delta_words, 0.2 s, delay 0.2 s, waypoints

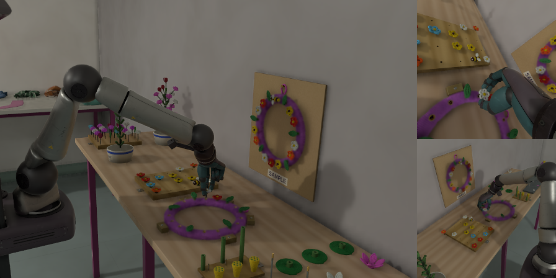R 10 500 1198, 0 100 0, 32 0 95, 25, tips 15 26 124, 24 66 125, 6 66 125, -10 42 56, -22 42 51. Base. Camera 557, 1 26 96, 100 -3 0

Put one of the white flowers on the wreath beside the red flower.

R down 8 ccw 1 close 15t501511497i499495499m499494498r500500501l500500500 B499500500
